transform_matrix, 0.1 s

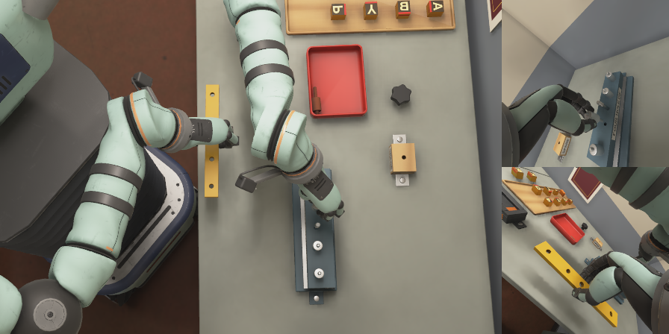R 276 206 100, 0 0 -100, 76 65 0, 16, tips 13 25 104, 17 54 105, 4 54 105. L 476 230 101, 0 0 -100, -100 0 0, 9, tips 12 -29 104, 20 -51 106, 6 -50 106. Base. Camera 492 39 1223, -12 15 -98, 78 63 0
right matrix: -0.648 0.762 -0.003 0.276 0.762 0.648 0.001 0.206 0.003 -0.002 -1.000 0.100; gripper: 0.016; thumb: 0.013 0.025 0.104; index: 0.017 0.054 0.105; middle: 0.004 0.054 0.105
left matrix: 0.004 -1.000 0.002 0.476 -1.000 -0.004 0.001 0.230 -0.001 -0.002 -1.000 0.101; gripper: 0.009; thumb: 0.012 -0.029 0.104; index: 0.020 -0.051 0.106; middle: 0.006 -0.050 0.106
base: 0.000 0.000 0.000

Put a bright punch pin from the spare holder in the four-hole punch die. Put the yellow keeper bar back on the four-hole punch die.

right matrix: -0.648 0.762 -0.003 0.276 0.762 0.648 0.001 0.205 0.003 -0.002 -1.000 0.101; gripper: 0.002; thumb: 0.014 0.046 0.096; index: 0.017 0.040 0.100; middle: 0.004 0.046 0.101
left matrix: 0.004 -1.000 -0.002 0.475 -1.000 -0.004 -0.002 0.230 0.002 0.002 -1.000 0.100; gripper: 0.000; thumb: 0.014 -0.033 0.103; index: 0.019 -0.047 0.105; middle: 0.006 -0.050 0.105
